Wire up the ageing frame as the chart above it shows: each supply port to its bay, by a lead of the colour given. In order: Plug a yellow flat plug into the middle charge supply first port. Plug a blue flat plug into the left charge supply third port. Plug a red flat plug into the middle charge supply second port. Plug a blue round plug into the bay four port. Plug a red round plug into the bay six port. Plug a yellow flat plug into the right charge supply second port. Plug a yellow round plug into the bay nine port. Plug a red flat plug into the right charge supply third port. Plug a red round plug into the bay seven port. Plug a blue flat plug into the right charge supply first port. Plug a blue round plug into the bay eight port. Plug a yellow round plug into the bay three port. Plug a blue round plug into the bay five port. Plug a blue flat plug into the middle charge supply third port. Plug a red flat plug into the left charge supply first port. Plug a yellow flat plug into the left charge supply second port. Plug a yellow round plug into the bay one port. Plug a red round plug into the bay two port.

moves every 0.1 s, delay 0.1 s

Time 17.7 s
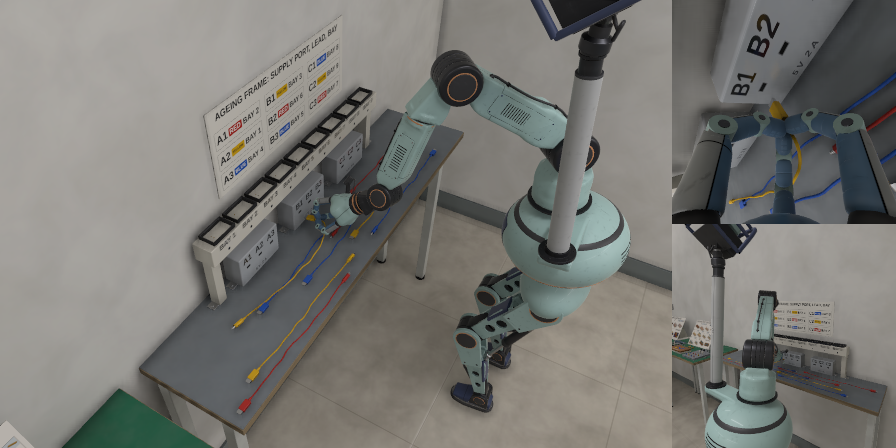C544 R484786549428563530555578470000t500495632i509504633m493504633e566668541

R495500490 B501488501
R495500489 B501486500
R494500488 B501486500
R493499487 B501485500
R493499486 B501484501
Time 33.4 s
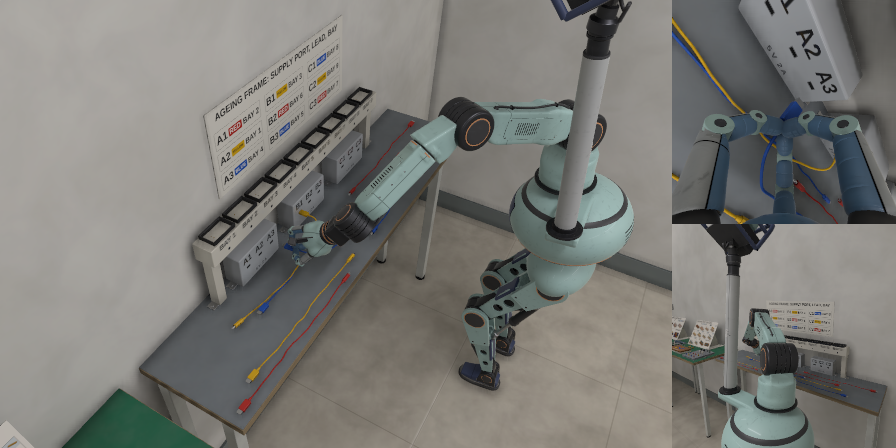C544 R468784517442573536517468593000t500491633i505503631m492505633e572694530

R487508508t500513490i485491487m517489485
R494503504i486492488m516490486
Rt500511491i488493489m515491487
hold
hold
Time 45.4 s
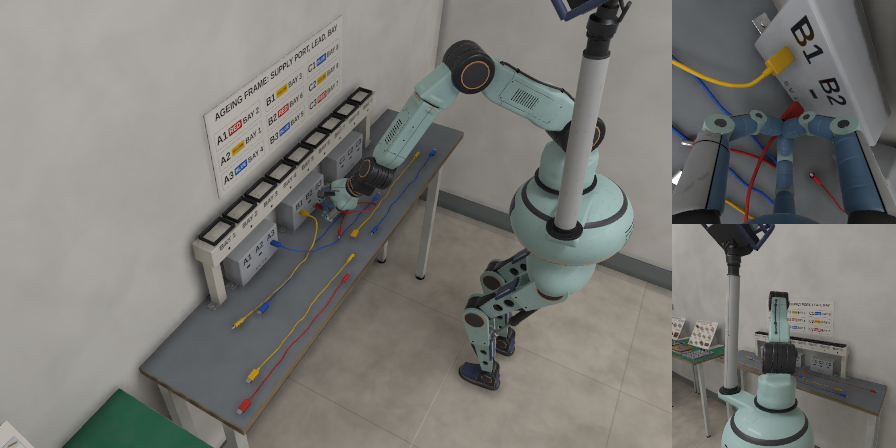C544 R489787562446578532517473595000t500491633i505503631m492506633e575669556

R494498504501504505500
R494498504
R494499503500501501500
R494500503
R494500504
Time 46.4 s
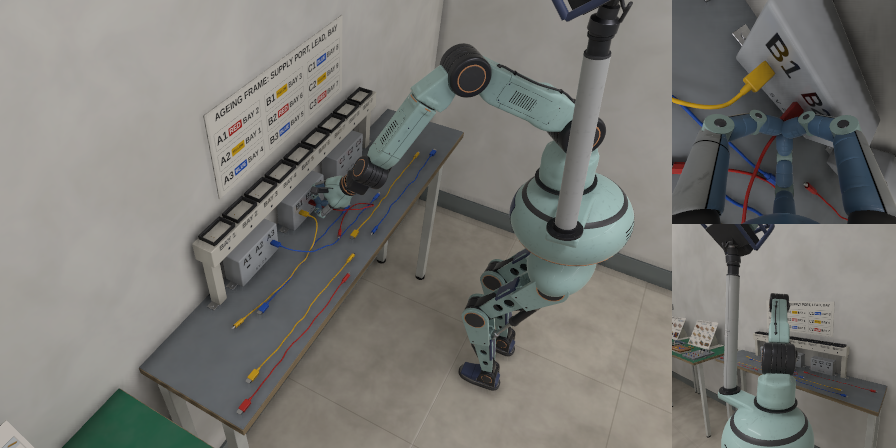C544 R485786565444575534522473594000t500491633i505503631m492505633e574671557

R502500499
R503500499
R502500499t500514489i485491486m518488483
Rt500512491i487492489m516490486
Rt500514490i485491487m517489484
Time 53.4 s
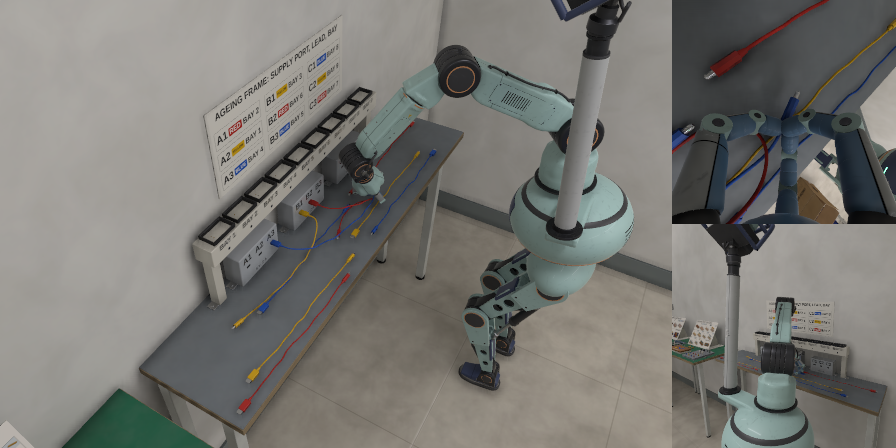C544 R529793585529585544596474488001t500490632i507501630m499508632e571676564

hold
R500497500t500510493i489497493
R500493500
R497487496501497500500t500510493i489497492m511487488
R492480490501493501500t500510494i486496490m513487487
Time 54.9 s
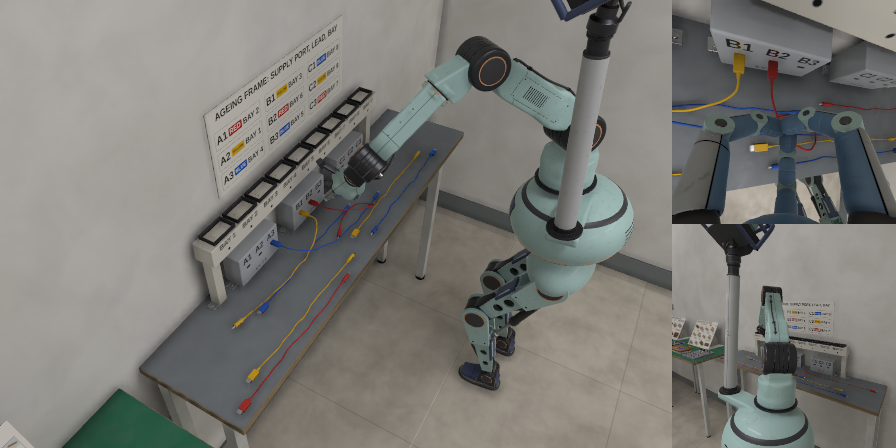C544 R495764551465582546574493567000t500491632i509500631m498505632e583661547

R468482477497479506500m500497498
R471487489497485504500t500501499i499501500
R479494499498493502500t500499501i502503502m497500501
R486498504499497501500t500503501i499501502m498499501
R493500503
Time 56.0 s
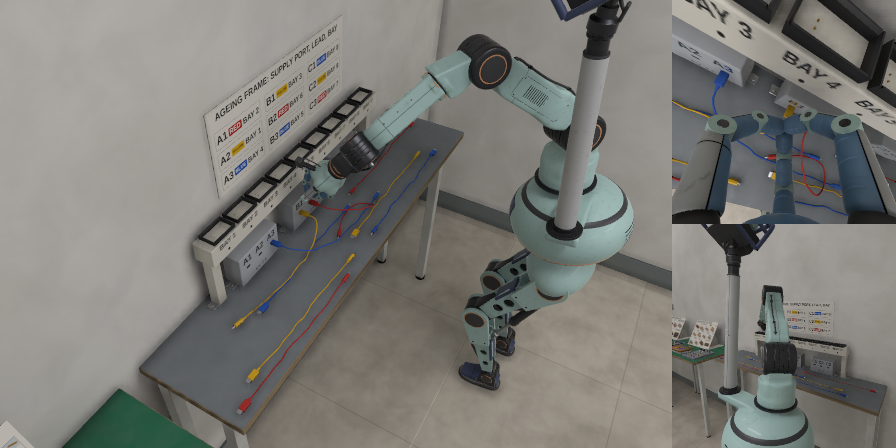C544 R479757543449580531552501585000t500492634i508503633m493504633e582662549

R518511514502512497500t500490500i508505500m489504500
R527516521503518495500t500490500i508505500m490505500
R532519525503523494500t500494500
R534522527503525493500
R535522529502525492500
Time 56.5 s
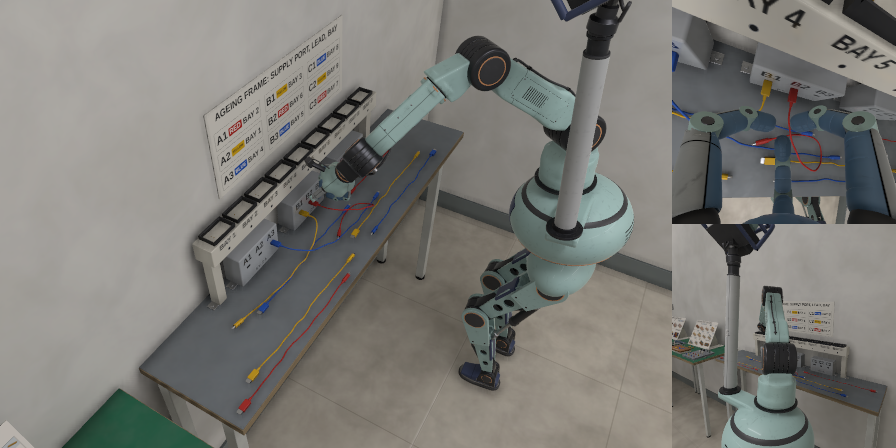C544 R492765554467582547576493565021t500481633i516508632m483508632e580664549

R536522530501526492500m500501501
R536521530500526492500
R536521530499526492500m501500500
R534522529498525492500
R534523529497524492500
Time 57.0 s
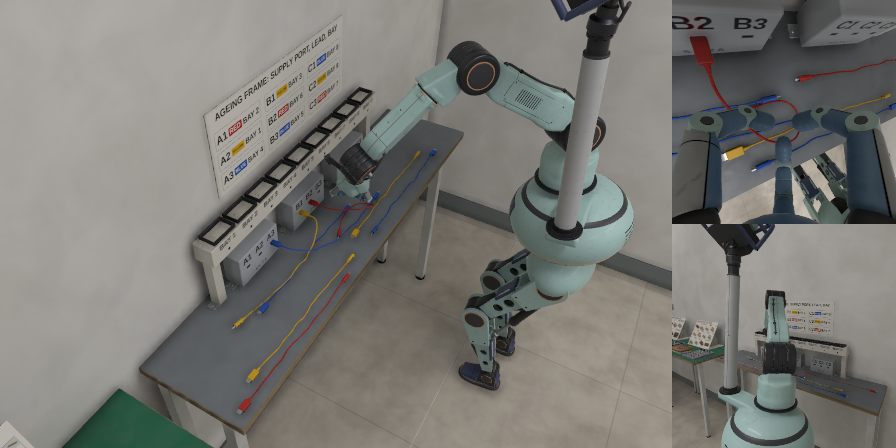C544 R513777570504584554595480523022t500481633i517509632m483509633e575669554

R527522526497518495500i499501500m501500500
R521523522498512497500
R513520515499507498500
R506513509
R502507505
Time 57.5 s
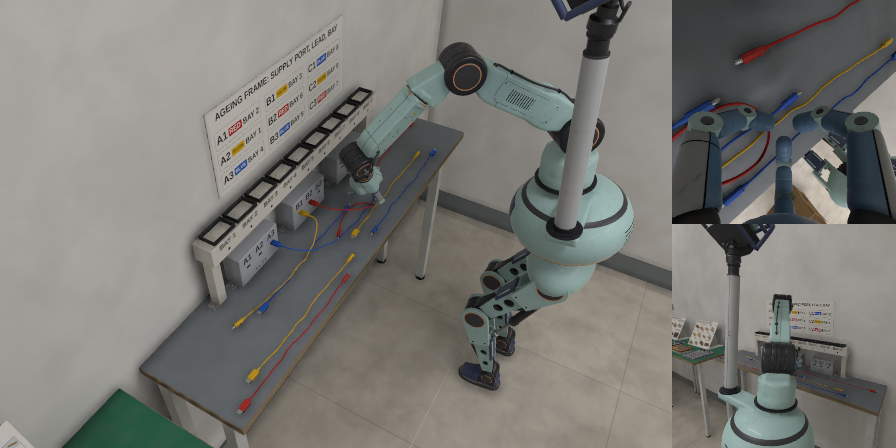C544 R526788581524585548596474499021t500481633i516510632m484509633e572673561

R501502501
hold
hold
R502508509
R505516518500501500500
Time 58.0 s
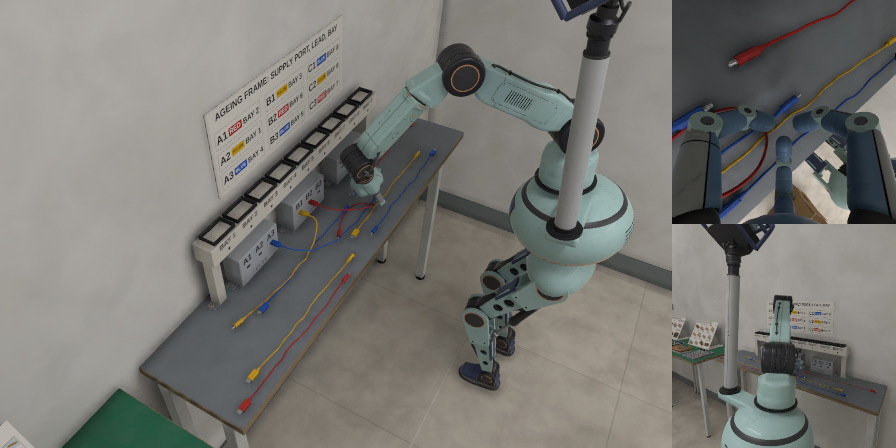C544 R526789582524585548596474499021t500481633i516510632m484509633e572674561

R504519514
R501517505
R500512499
R501506499
R504502498
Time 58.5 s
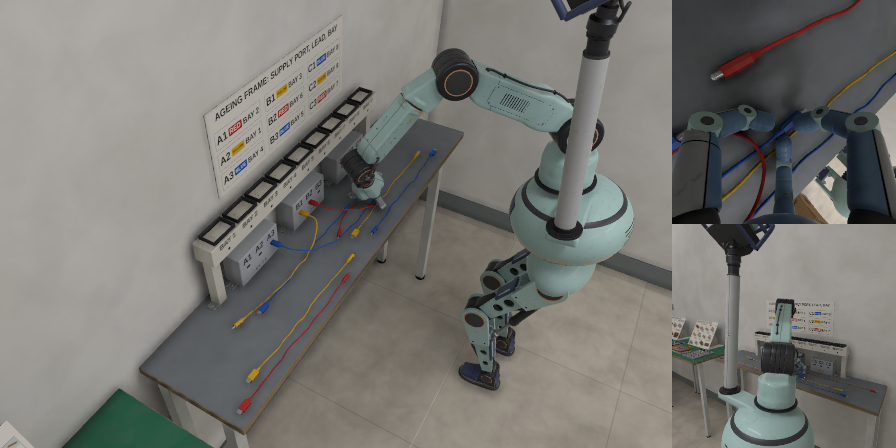C544 R528798587524585548596473498021t500481633i516510632m485509632e570678564

R506501497
Rt500501500m498501501
R500502500t500505500i496497500m503498501
R499503501
R499504501t500505500
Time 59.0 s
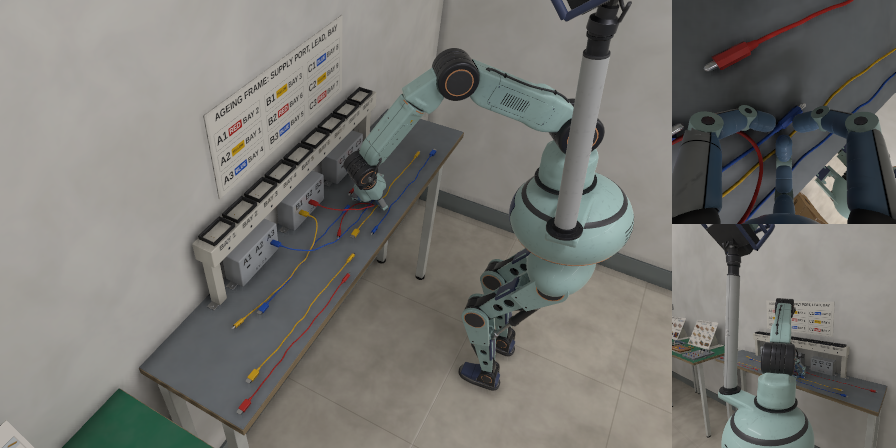C544 R529798586524585548596474498018t500482633i515509632m486508632e570678563

R500505501t500504500i496498500m503497500
R500505501t500504500i496498500m503497500
Rt500504500i500500501
R500504501t500499500m503496501
R500501501m503496501
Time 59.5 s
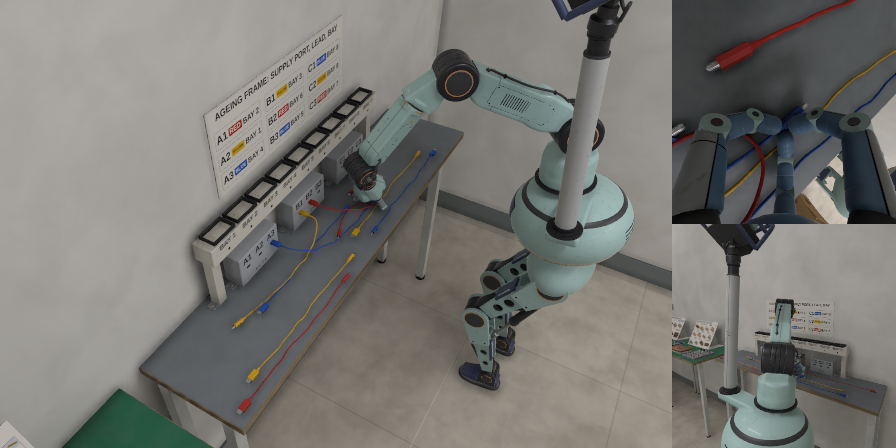C544 R529799586524585547596474498008t500489633i512507632m491507632e570678563

R501497501m503496500
R500494502m504496500
R500491501t500501500i499499499m501499499
R500489500t500506496i492495494m507496493
R500488500t500511493i486492489m513493487
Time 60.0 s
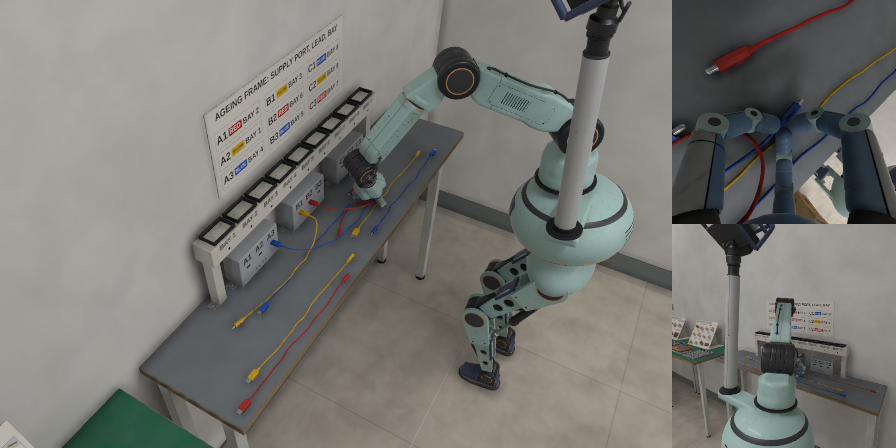C544 R529796586524585548596474498007t500487633i512507633m494504634e571676564

R500492500t500513491i484491487m516490484
Rt500512491i487493490m517489484
Rt500512492
Ri487495490m517488483
R500499500t500513491i487494490m518487482
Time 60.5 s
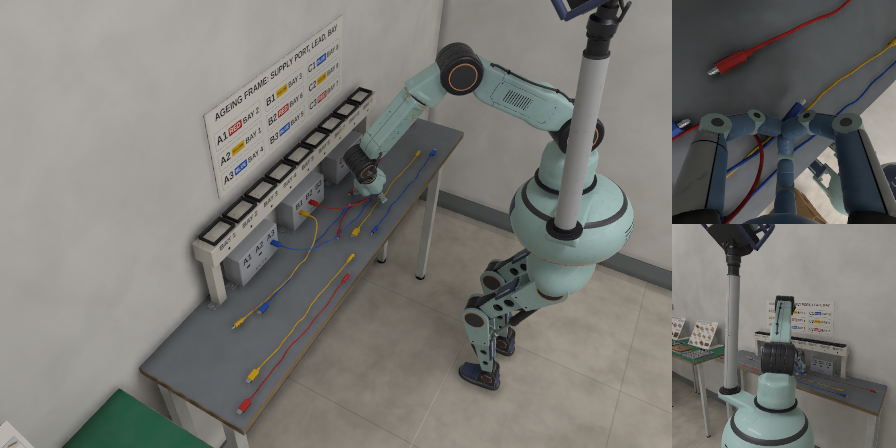C544 R529793586524585548596474498000t500490631i506502629m495506633e572674564

R500496500i486494489
R499492499500499500500t500513490m519486481
R496485495500496500500t500514490
R491479489501492500500
R483478481501484500500i485493488
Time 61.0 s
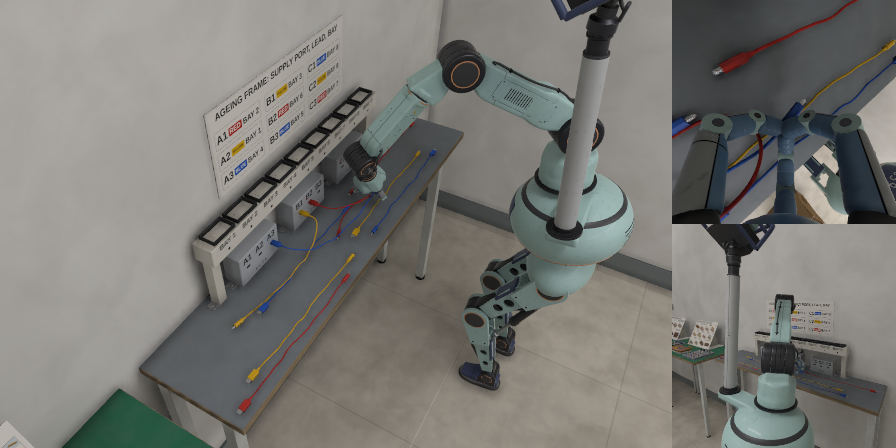C544 R527788585522585549596474503000t500490632i506502629m495506633e574670562

R476478473502478501500
R472478468502474502500m520486480
R471479468502473502500
R471480469502473502500t500514489
R470479468502472502500
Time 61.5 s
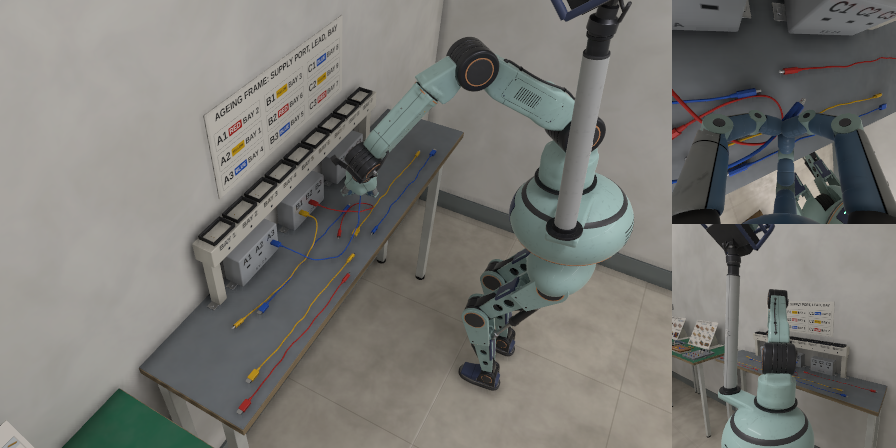C544 R512776570496583555586475544000t500490632i506502630m495506634e578665552

R471480467501473502500
R471480467500473502500
R471480469500473503500
R470479469500472503500
R470480470500473503500
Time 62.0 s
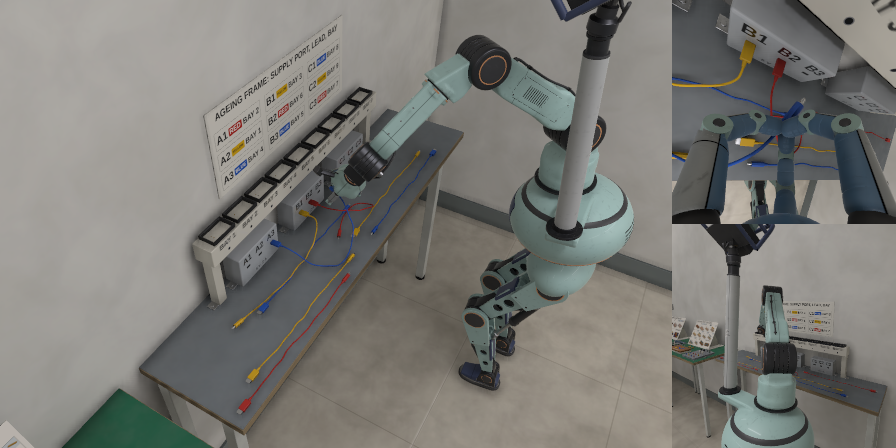C544 R495765552466582546554477581000t500491632i506502630m495506634e583661548

R470481474500475503500
R473486484499481502500
R476491495499488501500
R482496502500494501500
R489499504
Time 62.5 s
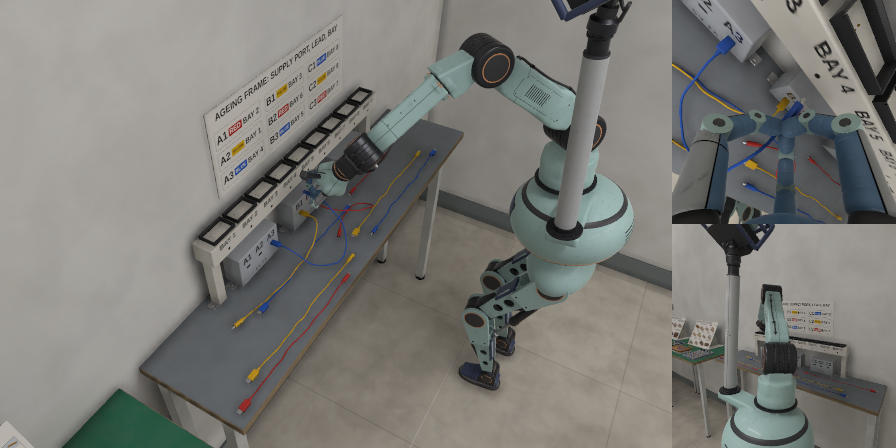C544 R481757542450581532525478594000t500491632i506502630m495506634e582661548

R495500503
hold
hold
hold
hold
R496499501499502499500
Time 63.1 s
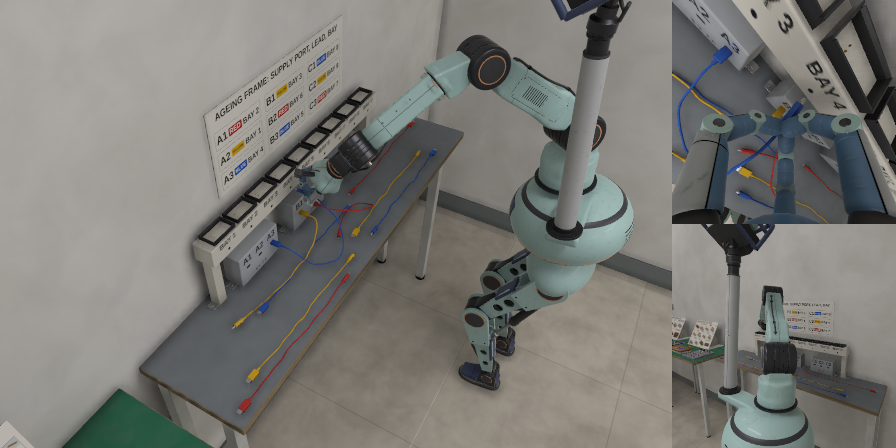C544 R478757543449580531523478595000t500491632i506502630m495506634e581662549

R493499502499503499500
R493500503499502499500
R495500503
R495500503
R494500504
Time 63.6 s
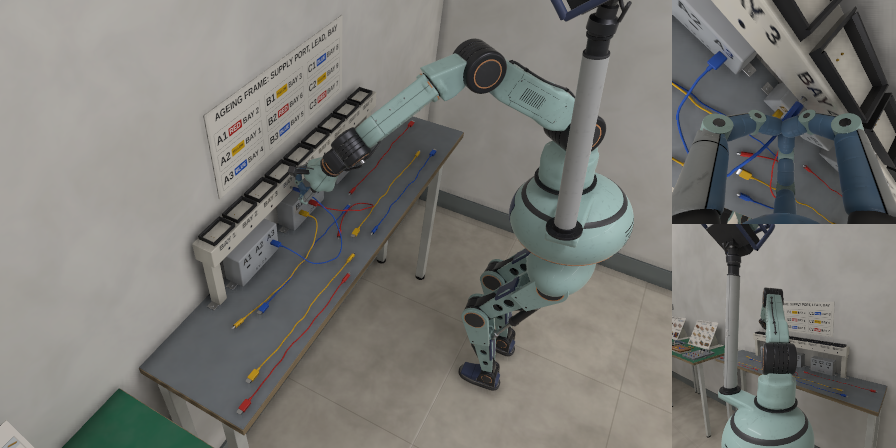C544 R475757545451582531525479594000t500490632i506502630m495506634e579665549

R492500504
R491500505
R492500505
R493500505
R498501502
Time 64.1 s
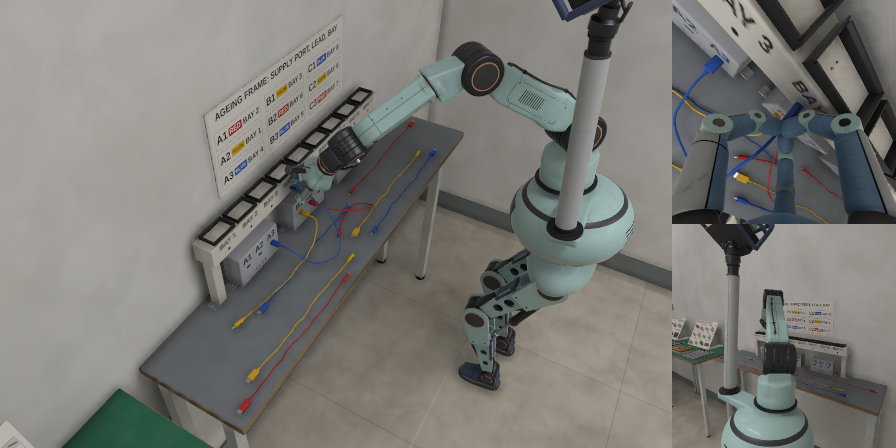C544 R473757545451582531525479594000t500490632i506502630m495506634e578666549

R502500499
R503500499
hold
R502500499t500515489m520486479
Ri484493487
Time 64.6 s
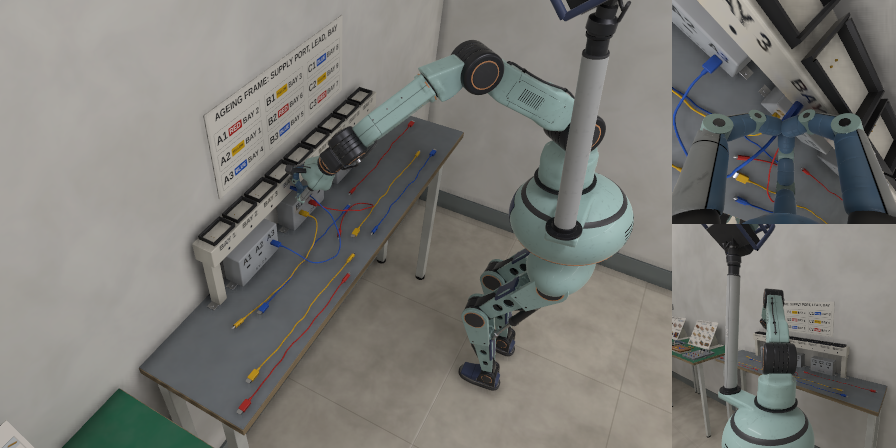C544 R473757546451581531526479594000t500491632i506502630m495506634e579666550

Rt500514489
R501500499t500509492i490496491m513489485
Rt500499498i501502499m500497494
Rt500491501i509507502m490502498
Rt500490502i509507503m488503499
Rt500491501i508506503m488504500
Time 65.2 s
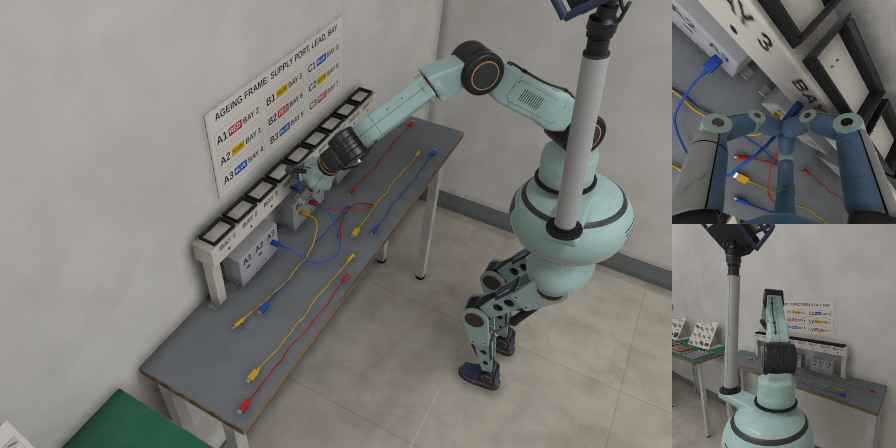C544 R473757545451581531526479594003t500489632i508503630m493506632e578666549

Rt500497500m494503501
Rm499501500
hold
Rm501500500
hold
R501498500
R503496498
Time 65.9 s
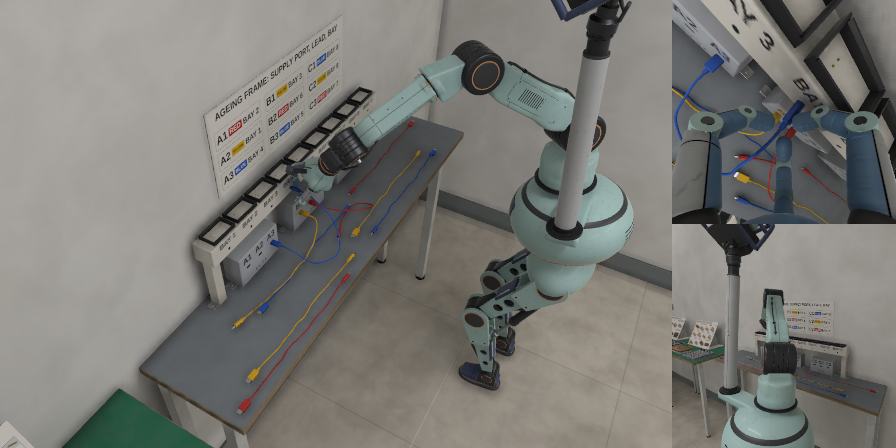C544 R474757545451581531526479594021t500481633i516509633m484509632e579665549

R506491496
R510484494
R518475490501499501500
R526469487502496502500
R534473487504490506500
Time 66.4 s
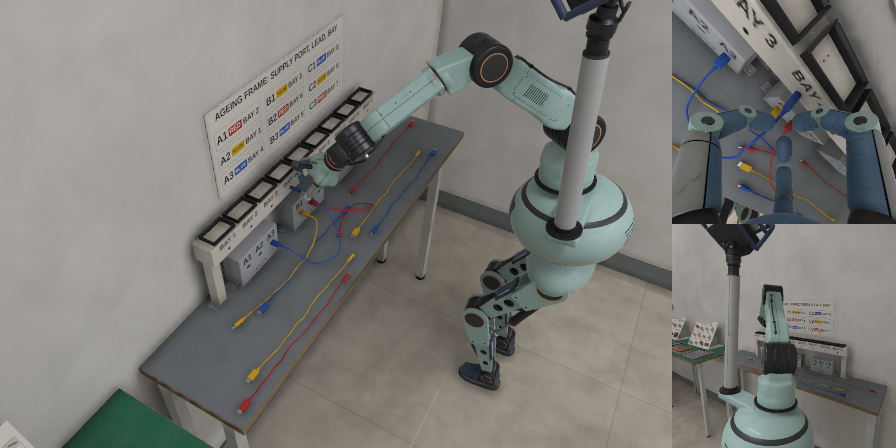C544 R480748542449580531524479595021t500481633i516509633m484509632e587655549

R541481489506484510500
R542490491506480511500
R539496493505478511500
R536499495504478511500
R533501497503479510500
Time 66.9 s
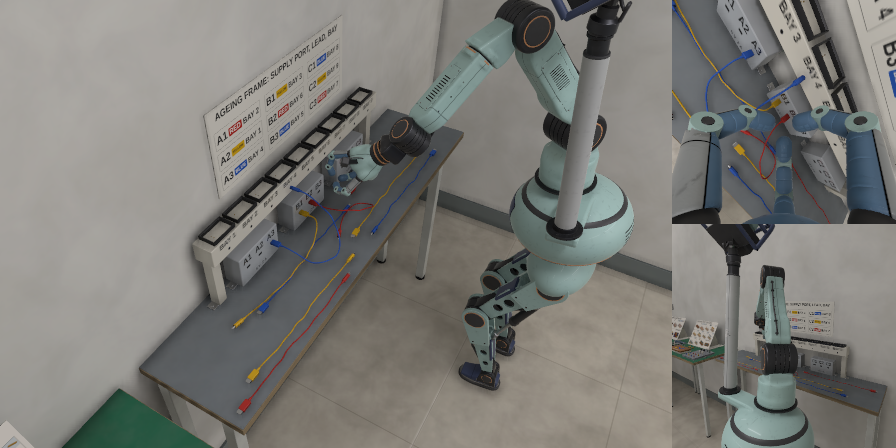C544 R500739536426565517496471596021t500481633i516509633m484509632e606638555

R530503498503479509500
R527504500502477508500
R524505502501476508500
R521508505501474506500
R516511508501473503500
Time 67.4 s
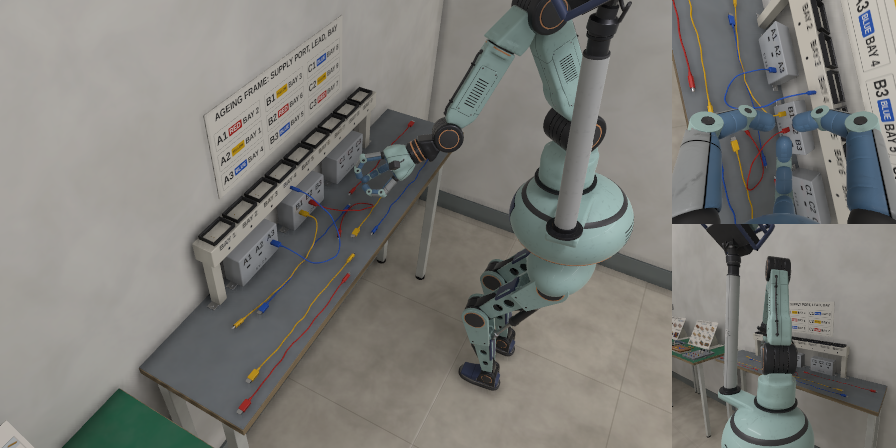C544 R515741535416552485463464586021t500481633i516509633m484509632e612634564

R510515512502473500500
R504518515503473498500
R497521519505473496500
R491524523507473494500
R486527526509473493500
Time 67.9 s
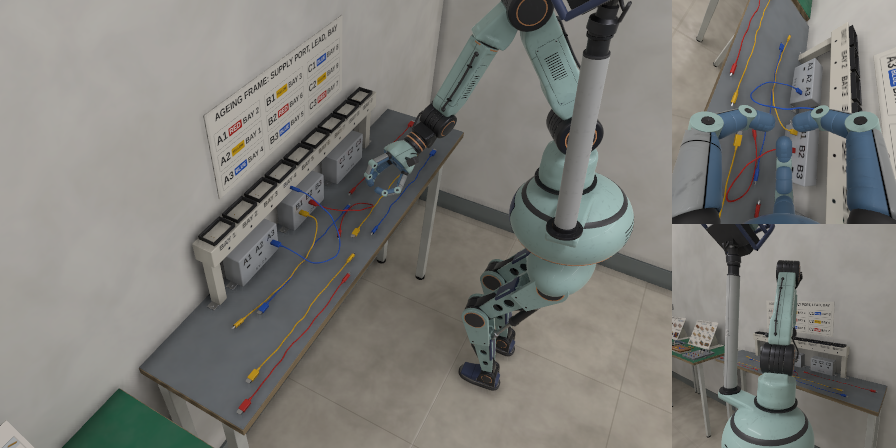C544 R519750542435556449425463555021t500481633i516509633m484509632e603640575

R481530529512473492500
R477531530514474492500
R475534531517474492500
R475537526517476493500
R476540519516479495500
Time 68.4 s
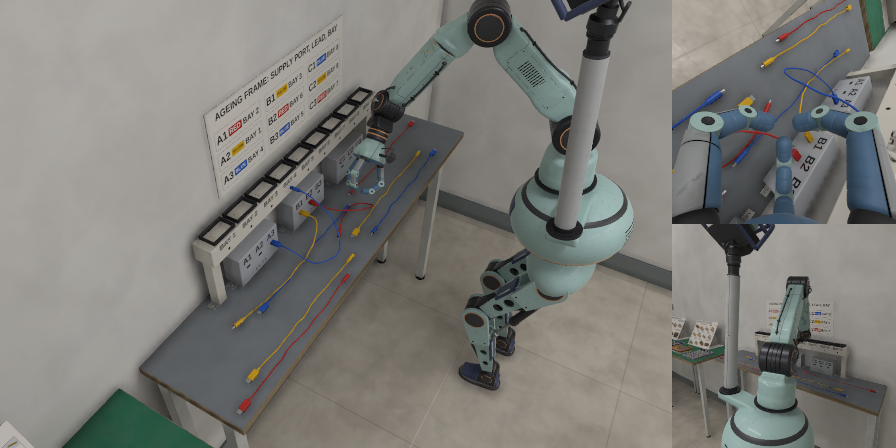C544 R509768557473577442405469503021t500481633i516509633m484509632e584659583

R481541504511486497500
R488538490506493499500
R493531485
R496521487
R499511492
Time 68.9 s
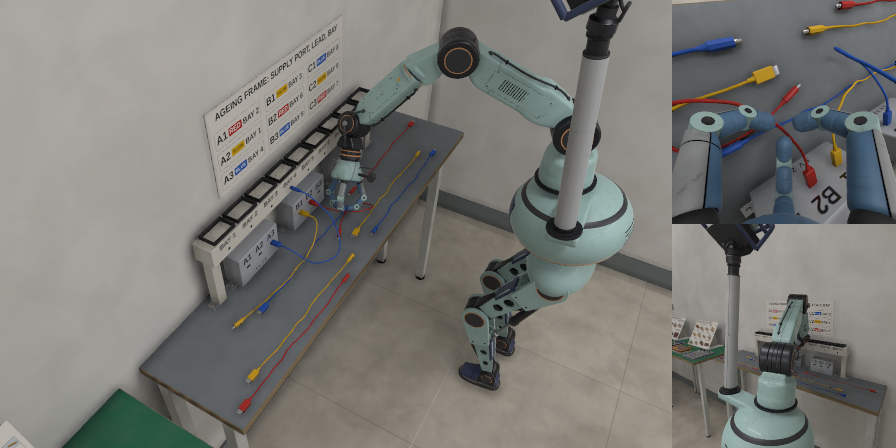C544 R502788556487585449405474481021t500481633i516509633m484509632e573675580

hold
hold
hold
hold
R501490500500506500500
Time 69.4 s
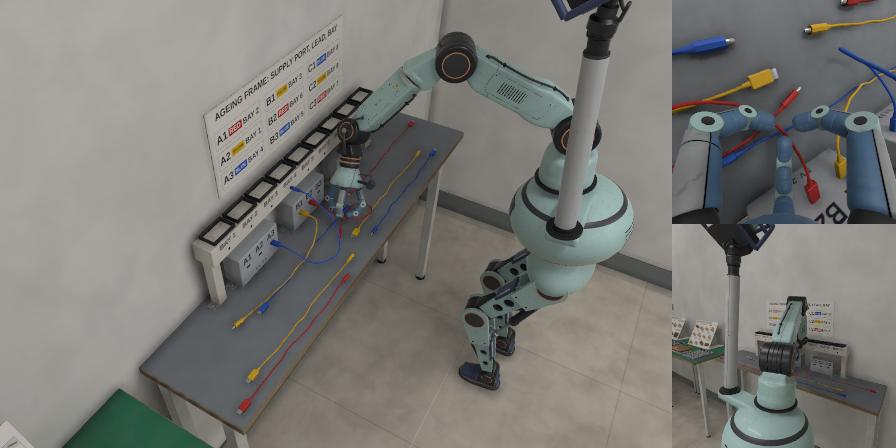C544 R502790555487585449405474481021t500481633i516509633m484509632e573675580

R502482499500511500500
R500484493500508500500
R495491486
R491496478
R490500474
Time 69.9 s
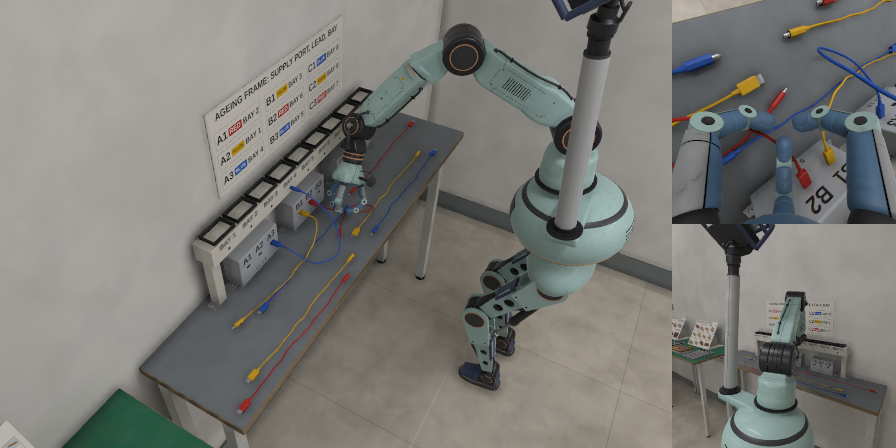C544 R501783551481585451404474492021t500481633i516509633m484509632e575669576

R492504477
R494508484
R495516490
R497523495
R499523498
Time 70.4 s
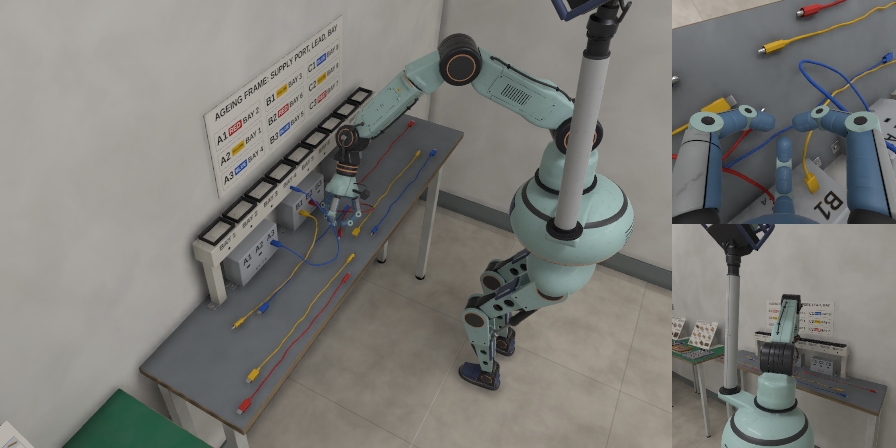C544 R497787542482585451404474491021t500481633i516509633m484509632e572673572

R500517501
R503511508
R506505515
R508501518
R508501517
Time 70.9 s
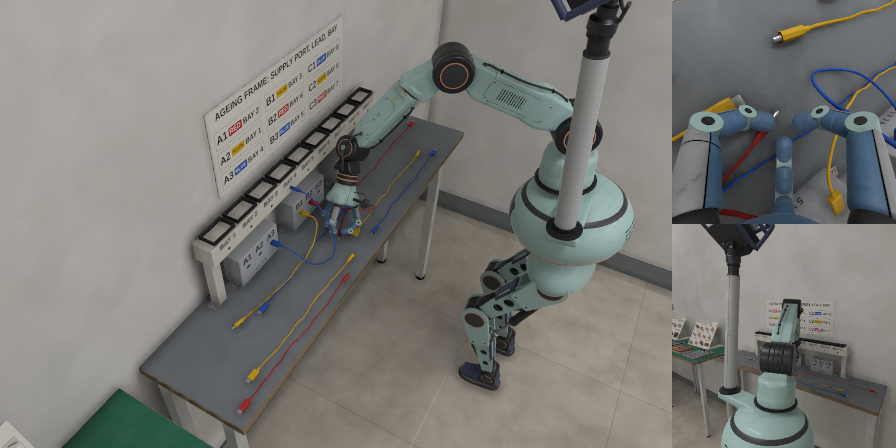C544 R499796545481585451404474491021t500481633i516509633m484510632e571678575

R504504510
R500508503
R499508499
R500506499t500505500i496498500m504497501
R500506499m502498502
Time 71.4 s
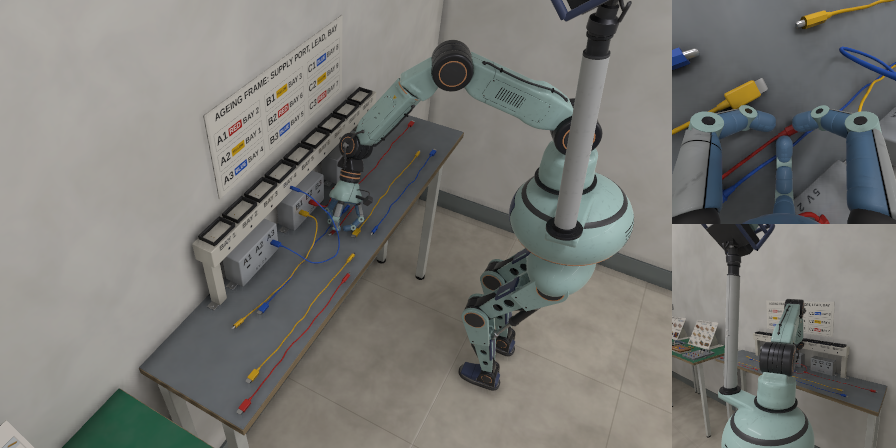C544 R500798549481585451404474492020t500482633i516509633m486509631e570679577

R500506498t500505500i496498500m502498502
R500506498t500504500i496497500m502499502
R500506498t500504500i496498500m501498502
Rt500504500i495498500m501498503
R500505497t500505500i495498500m501498503
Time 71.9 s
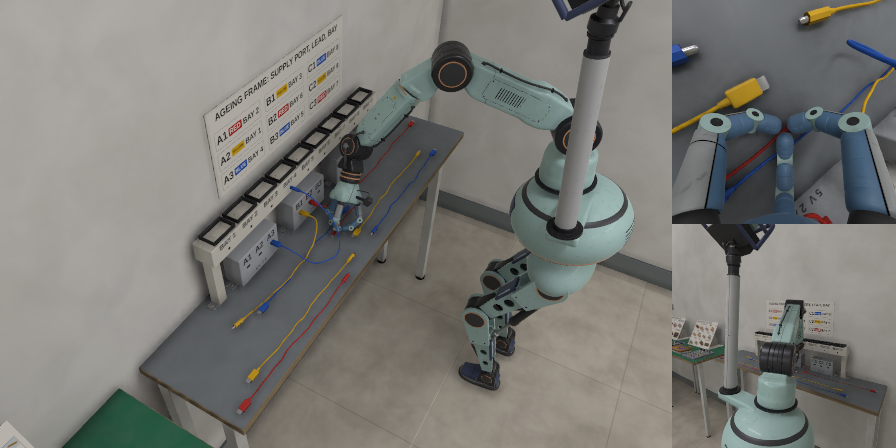C544 R500799550481585451404474492006t500489632i511505633m491506630e570680577

R500502497t500505500i495499500m501498503
R500498497t500505500i494499500m501498503
R500494497t500505500i494499499m502498502
R500491498t500506499i494497499m503497501
R500489499t500506499i493496498m504497500
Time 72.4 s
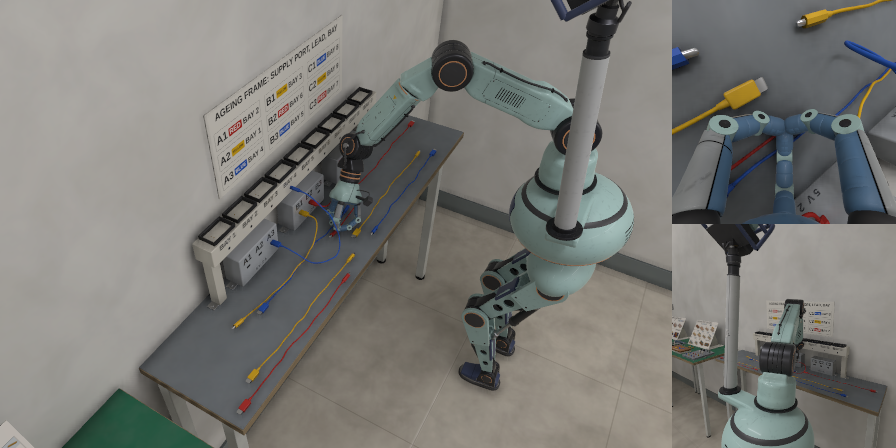C544 R500797549481585451404474492000t500494634i508504634m493505633e570679576

R500489500t500506498m505496499
R500493500i493496497m506496498
Rt500505497i495497496m504496498
Rt500509493i490494491m507495493
Rt500514489i483490485m514491487
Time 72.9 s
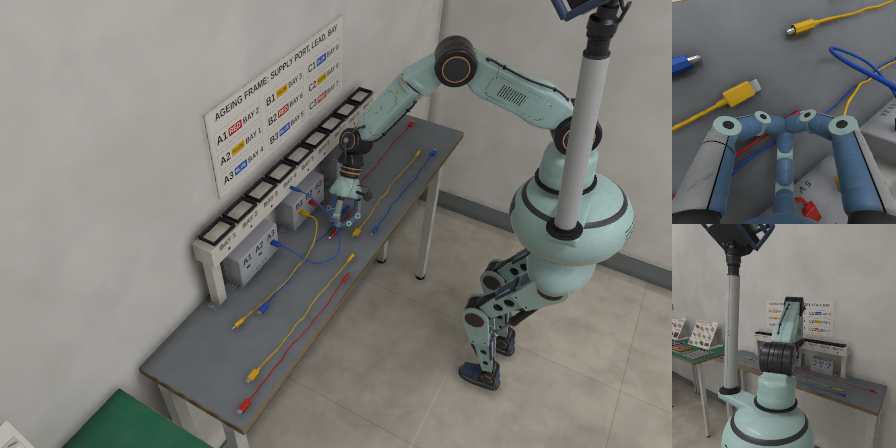C544 R500793549481585451404474492000t500496635i506504636m495505634e572676576

Rt500519484i477487478m519487480
Rt500519483i476486476m520487479
hold
hold
hold
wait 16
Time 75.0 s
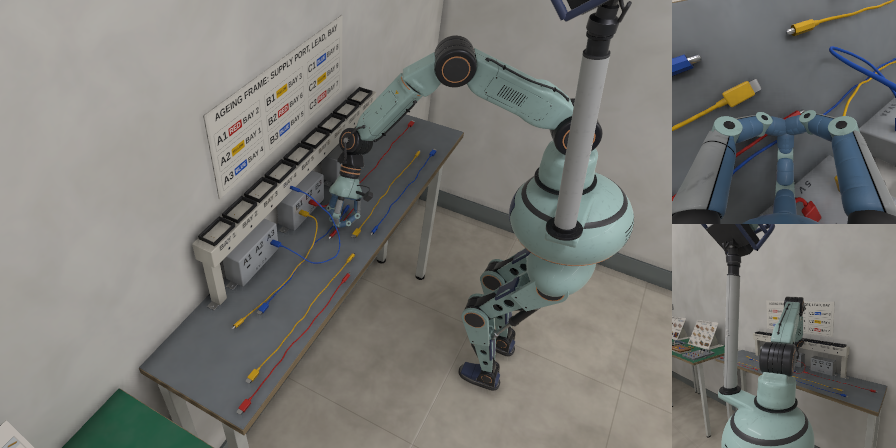C544 R500793549481585451404474492000t500496635i506504635m495505634e572676576

hold
hold
hold
hold
hold
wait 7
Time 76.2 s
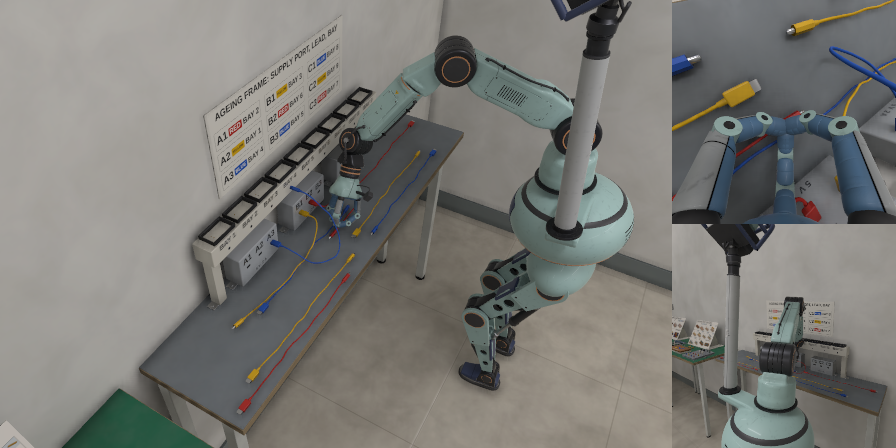C544 R500793549481585451404474492000t500496635i506504635m495505634e572676576

hold
hold
hold
hold
hold
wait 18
